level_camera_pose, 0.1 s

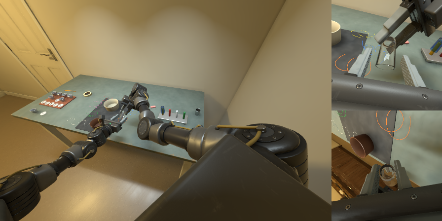R -296 557 551, -62 76 -18, 76 64 9, 29. L -305 566 511, 29 23 93, 95 -1 -30, 58. Camera 685, 0 70 71, 100 0 0
R426639388438576482576564509029 L424642378529523593595499470058

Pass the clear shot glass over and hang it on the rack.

R426639388438576482576564509021 L424642377529523593595499470058
